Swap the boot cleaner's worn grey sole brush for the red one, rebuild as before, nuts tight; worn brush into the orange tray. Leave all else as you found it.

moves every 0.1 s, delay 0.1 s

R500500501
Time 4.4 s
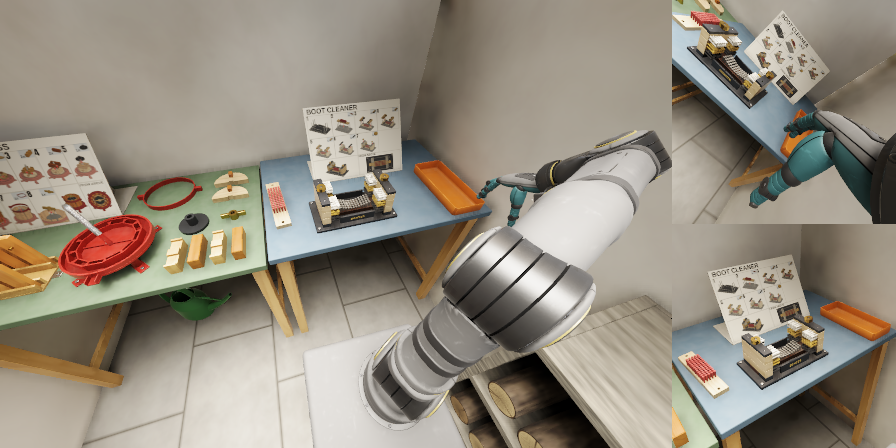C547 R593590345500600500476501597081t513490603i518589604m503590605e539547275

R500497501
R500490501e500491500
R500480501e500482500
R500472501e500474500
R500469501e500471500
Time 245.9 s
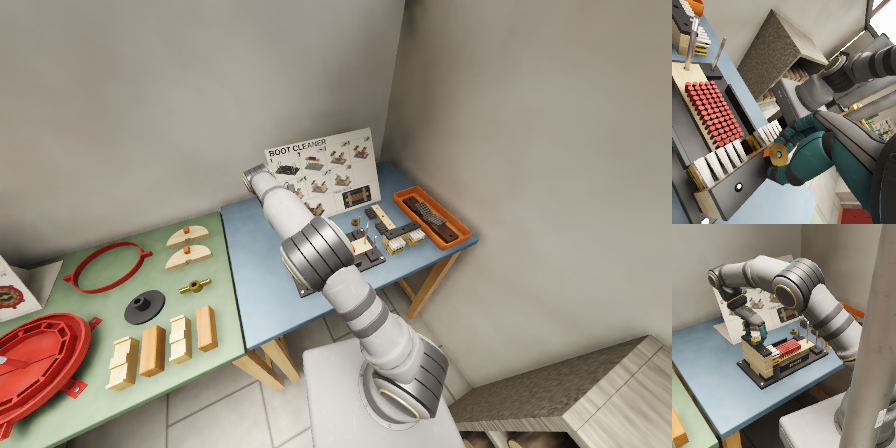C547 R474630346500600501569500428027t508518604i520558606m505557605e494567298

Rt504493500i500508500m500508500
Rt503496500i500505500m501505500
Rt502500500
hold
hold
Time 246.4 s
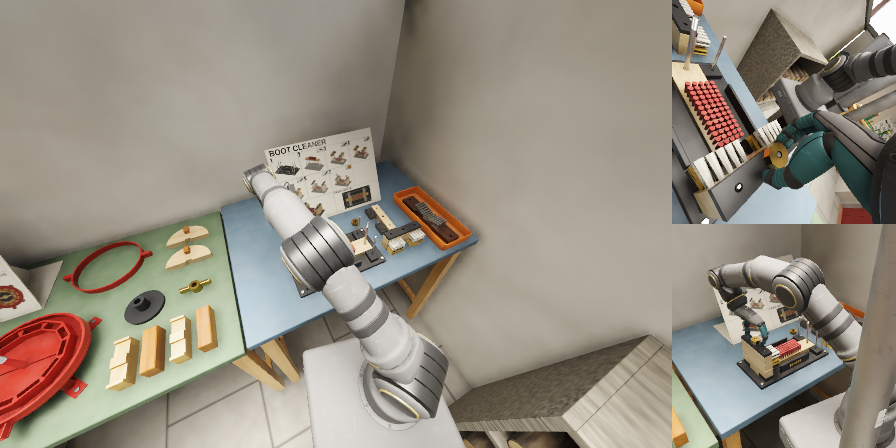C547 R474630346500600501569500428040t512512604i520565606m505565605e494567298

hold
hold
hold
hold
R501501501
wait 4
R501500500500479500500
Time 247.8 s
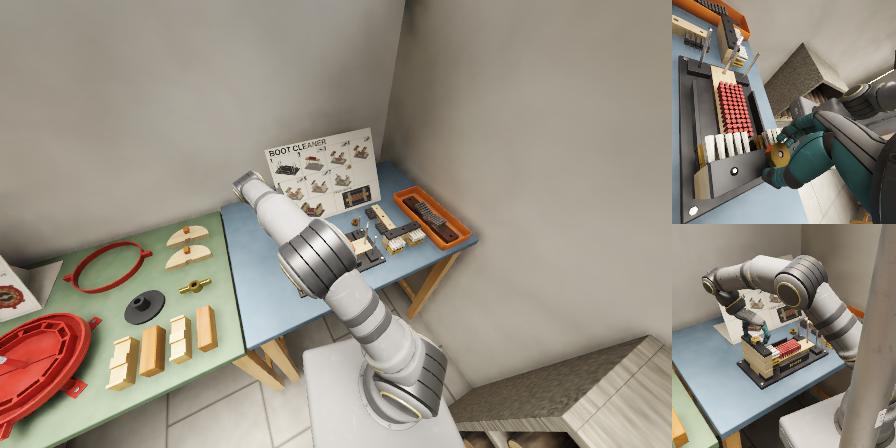C547 R474630346499600501592501461039t512513604i520565606m506565605e494565294

R501499500500428500500t500503500i500496499m500497500
R501499500500427500500t500505500i500494499m500495500
R501499500501427500500i500495500m500495500
R500499500501427500500t500504500i500496500m500495500
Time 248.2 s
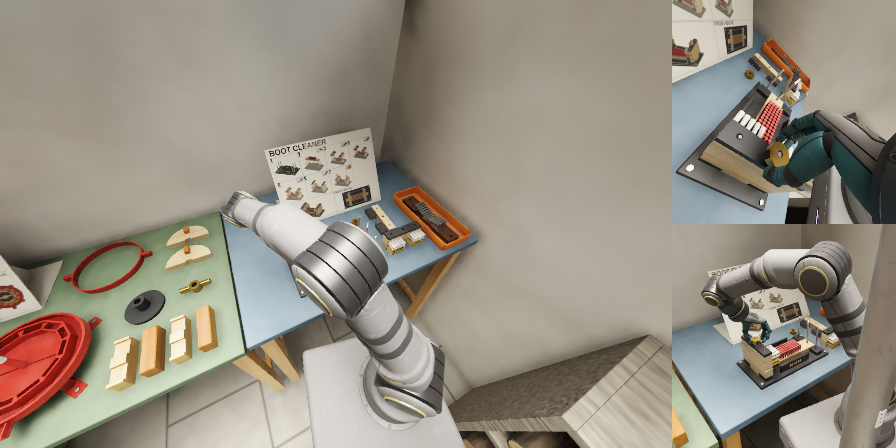C547 R474630346499600500594501535032t512516604i520560605m506561605e502556284

R500499499501431500500t500504500i500496500m500495500
R500500499500449500500t500499500i500495500m500495500
R501500499500470500500i500501500m500495500
Rt500504499i499498499m500498499
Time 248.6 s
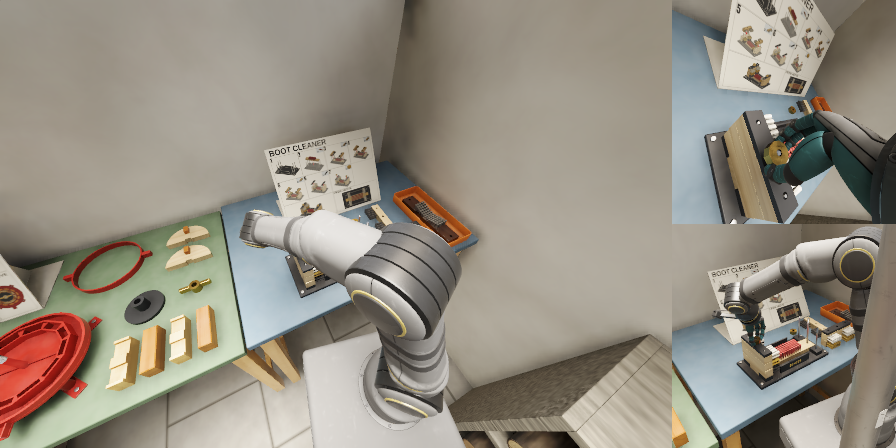C547 R474630346500600500555501584027t513518604i520558605m505557605e516549277

Rt501512498i499495499m500496498
Rt502518496i499491498m499493497
Rt502517496i499490498m499492497
R500500501500503500500i499489497m500491496
R500500501500513500500t502516495i499488497
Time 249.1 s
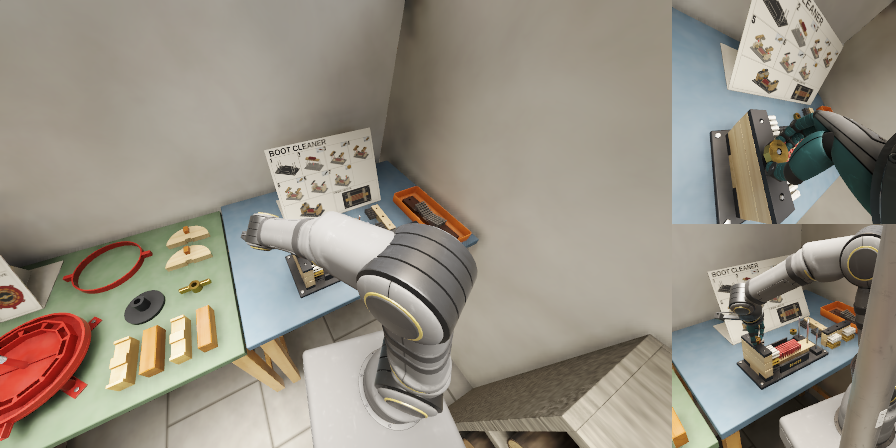C547 R474630346500600500545500589022t513522604i520558605m505555605e519548276

R500500501500526500500m500491497
R499499501500536500500i498489497
R499500500500539500500
R500500500500531500500
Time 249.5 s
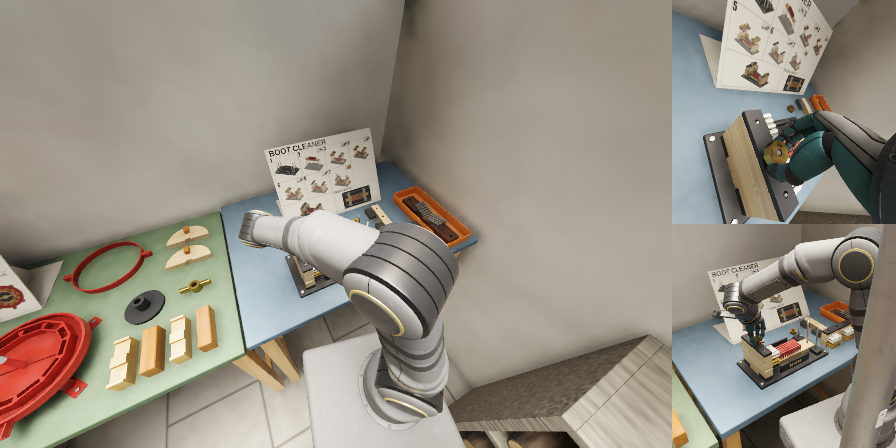C547 R474630346500600500561500579022t510521604i521556605m505555605e514550278

Rt508517496
Rt511517496
hold
hold
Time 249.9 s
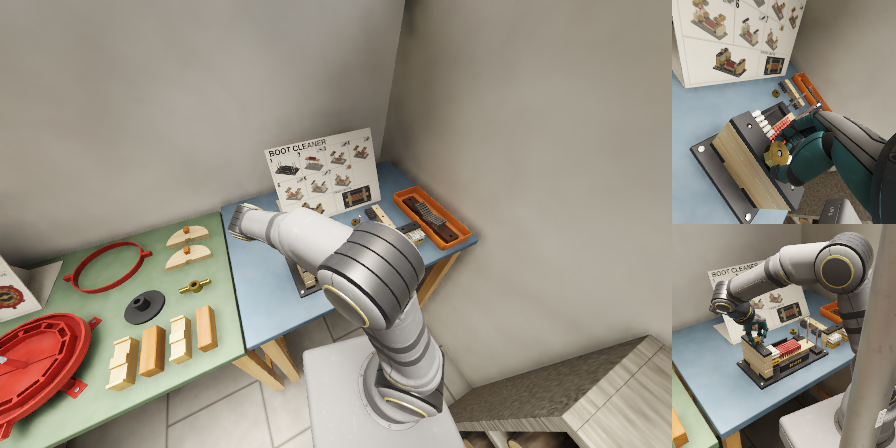C547 R474630346500600500579500561021t506522603i521556605m505556605e509552280

Rt513517495m499490496
R500499500500503500500t514521494i497488497m499488495
R500499500500510500500t515529488i496484494m499484492
R499499501500519500500t514530487i496482493m500485493
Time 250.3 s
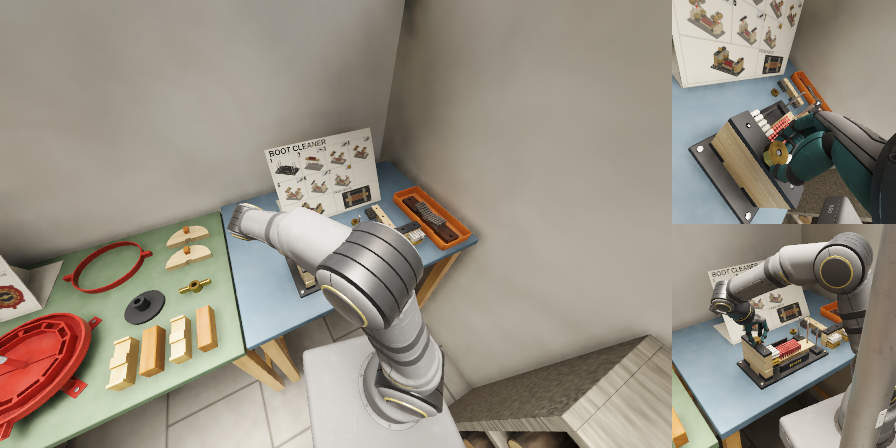C547 R474630346500600500580500560020t507522604i521557606m504553604e509552280

R498499503500527500500t513532486i497478492m501488495
R498499504500531500500m501490496
R498499504500533501500
R498500504500531501500
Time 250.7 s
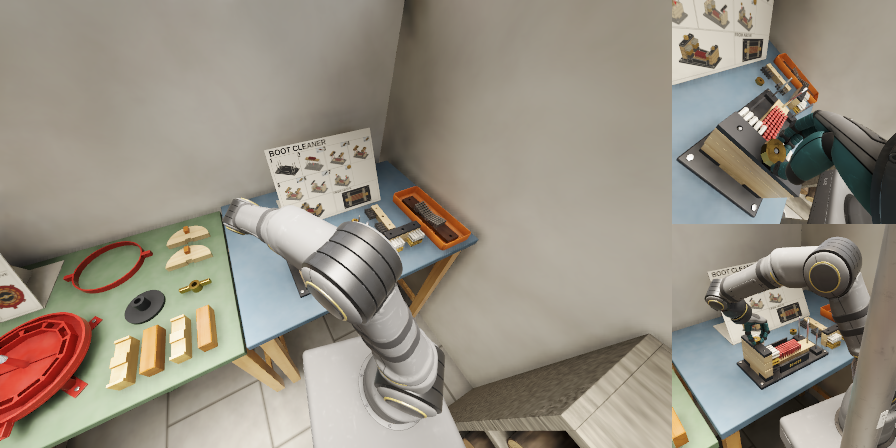C547 R474630346500600500591500542016t507525603i520556605m505550604e504554283

R498500504500524501500t517530486m499488495
hold
Rt511528488i497483494m499487494
R498499505
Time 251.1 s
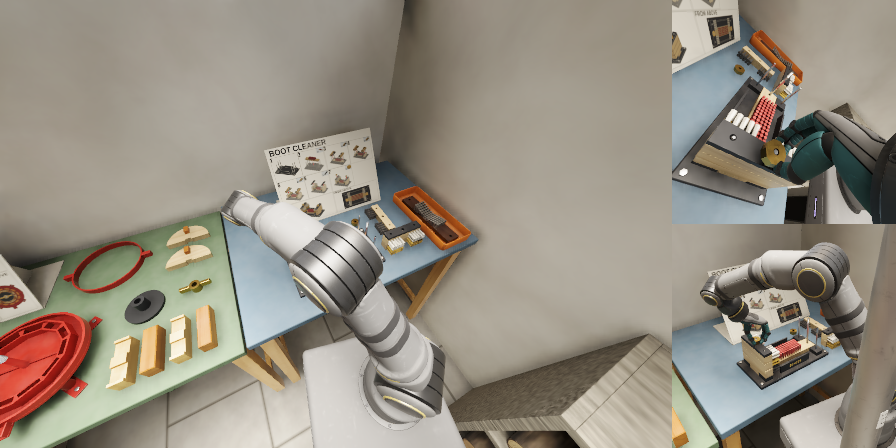C547 R474630346500600500599500516013t504527602i520555605m506550604e500557286

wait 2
Rt514522491m498488494
Rt513512496i498490497m498494497
Rt512494502i499504500m499507500
Rt510481504i500512500m500517501
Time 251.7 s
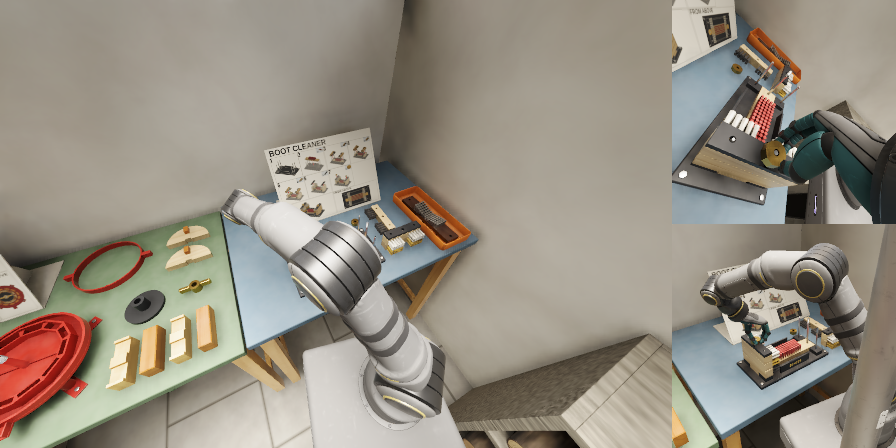C547 R474630346500600500599500514009t501531601i520555605m506551604e500558286

Rt511478503i500513500m500518501
Rt513482502i500511500
Rt505492500i500504500m500504500
Rt501499500
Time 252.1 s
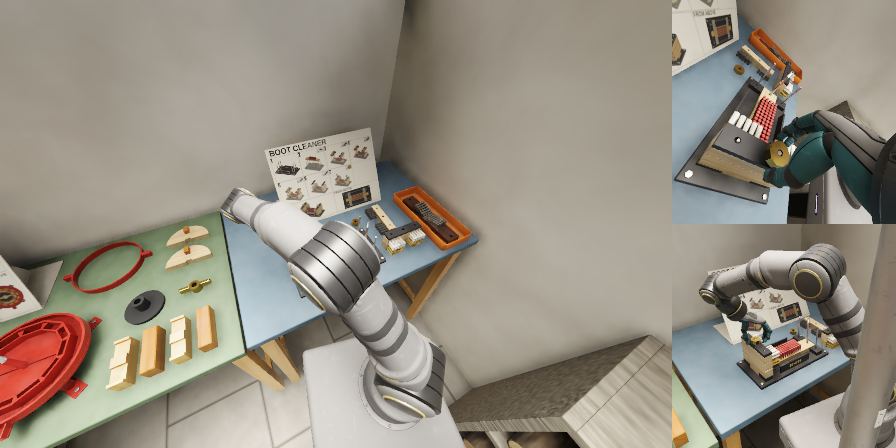C547 R474630346499600500599501514041t510513604i520567605m506567605e500558286

Ri500499500m500499500
Rt499502500
R501499500500498500500
R501494500500485500500
R501489500500470500500
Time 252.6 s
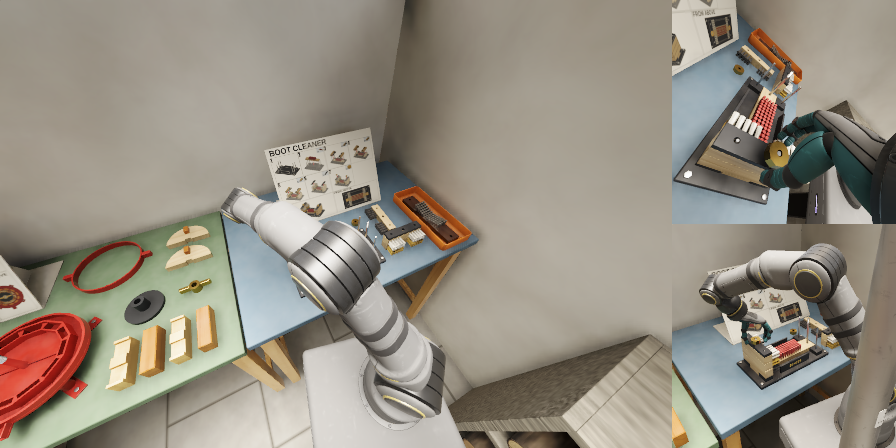C547 R474630346499600500599501515046t513510604i520569605m506569605e500558286

R501483501500455500500
R502479501500448500500t500501500
R506477505501458500500t500506500i500497500m500497500
R514477510t500501500i500499500m500499500
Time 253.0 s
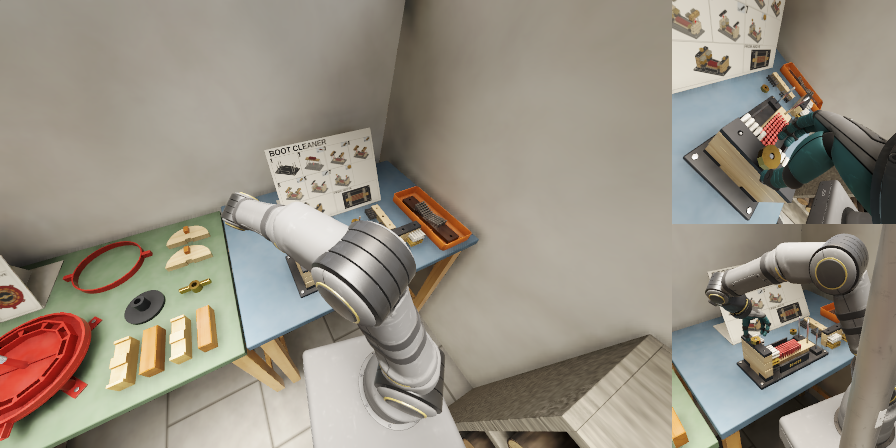C547 R474625346500600499583501555045t513511604i520569605m506568605e508553281

R528484522502492501500
R543494533503503503500
R555503542504508503500
R562509547504509504500
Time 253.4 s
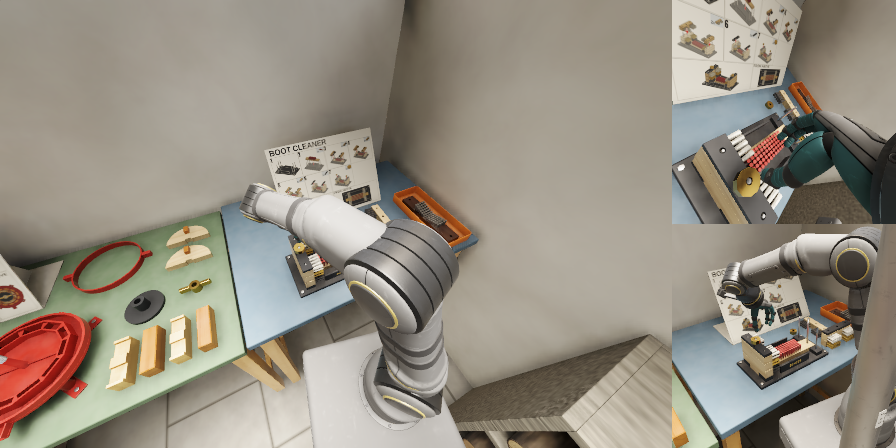C547 R480620351499600501575500566043t513512604i520567605m506567605e516549279

R565511549504509503500
R566512550504510503500
R566512550505510503500
R565513550505510503500
